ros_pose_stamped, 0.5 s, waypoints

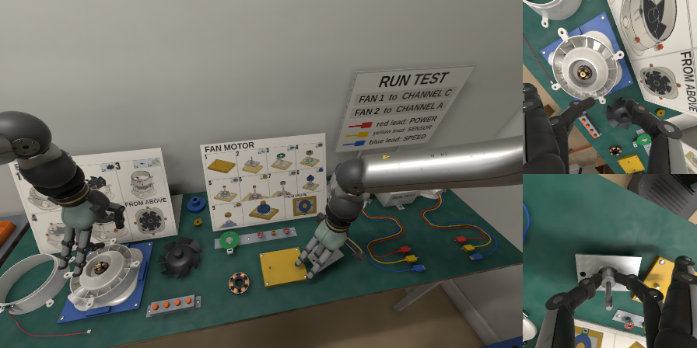R 456 -196 43, -1 -1 -100, -59 81 0, 14, tips 0 -19 144, 23 94 137, 0 12 145, -23 94 137. L 446 398 160, 1 0 -100, 94 -34 0, 43, tips 0 32 145, 23 -101 130, 0 -29 147, -23 -101 130. Base. Camera 138 0 656, 74 0 -68, 0 -100 0
right_pose: {position: {x: 0.4558, y: -0.1957, z: 0.0432}, orientation: {x: 0.312, y: -0.950, z: 0.002, w: 0.004}}
right_gripper: {position: 0.0141}
right_thumb: {thumb_x: 0.0000, thumb_y: -0.0193, thumb_z: 0.1436}
right_index: {index_x: 0.0230, index_y: 0.0938, index_z: 0.1366}
right_middle: {middle_x: 0.0000, middle_y: 0.0124, middle_z: 0.1453}
right_ring: {ring_x: -0.0230, ring_y: 0.0938, ring_z: 0.1366}
left_pose: {position: {x: 0.4459, y: 0.3985, z: 0.1600}, orientation: {x: 0.819, y: 0.573, z: 0.002, w: 0.001}}
left_gripper: {position: 0.0434}
left_thumb: {thumb_x: 0.0000, thumb_y: 0.0318, thumb_z: 0.1448}
left_index: {index_x: 0.0230, index_y: -0.1013, index_z: 0.1304}
left_middle: {middle_x: 0.0000, middle_y: -0.0292, middle_z: 0.1465}
left_ring: {ring_x: -0.0230, ring_y: -0.1013, ring_z: 0.1304}
base: {forward: 0.0000, left: 0.0000, turn_left: 0.000}

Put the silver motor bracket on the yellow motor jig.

right_pose: {position: {x: 0.4340, y: -0.0908, z: 0.0629}, orientation: {x: 0.204, y: -0.979, z: -0.002, w: 0.003}}
right_gripper: {position: 0.0000}
right_thumb: {thumb_x: 0.0000, thumb_y: 0.0084, thumb_z: 0.1295}
right_index: {index_x: 0.0230, index_y: 0.0851, index_z: 0.1424}
right_middle: {middle_x: 0.0000, middle_y: -0.0274, middle_z: 0.1185}
right_ring: {ring_x: -0.0230, ring_y: 0.0856, ring_z: 0.1424}
left_pose: {position: {x: 0.4462, y: 0.3996, z: 0.1593}, orientation: {x: 0.819, y: 0.573, z: 0.002, w: 0.002}}
left_gripper: {position: 0.0430}
left_thumb: {thumb_x: 0.0000, thumb_y: 0.0323, thumb_z: 0.1449}
left_index: {index_x: 0.0230, index_y: -0.1028, index_z: 0.1298}
left_middle: {middle_x: 0.0000, middle_y: -0.0290, middle_z: 0.1468}
left_ring: {ring_x: -0.0230, ring_y: -0.1028, ring_z: 0.1298}
base: {forward: 0.0001, left: 0.0001, turn_left: 0.000}
